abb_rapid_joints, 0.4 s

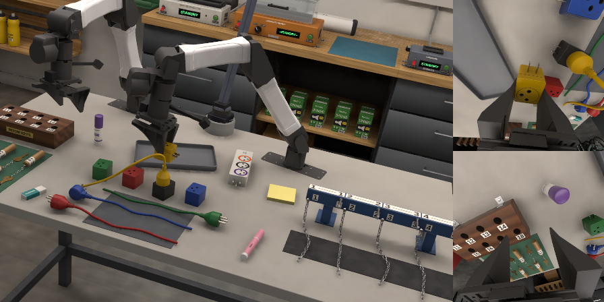R joints 0 20 81 75 87 2, 398 -290 122, 9 4 -100, 4 100 5, 75. L joints 41 37 62 75 86 -43, 393 37 89, 4 -12 -99, 99 10 2, 39. Camera 1614 781 819, -81 -37 -45, -47 87 13
T_ROB_R: MoveAbsJ [0.0,19.6,80.6,74.8,87.5,2.3], vmax, fine, tool0;
T_ROB_R: g_MoveTo 75.0;
T_ROB_L: MoveAbsJ [40.8,37.2,61.6,75.2,86.2,-43.2], vmax, fine, tool0;
T_ROB_L: g_MoveTo 39.4;

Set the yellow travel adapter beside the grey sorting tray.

T_ROB_L: MoveAbsJ [42.2,40.1,67.5,68.4,86.5,-37.7], vmax, fine, tool0;
T_ROB_L: g_MoveTo 29.4;
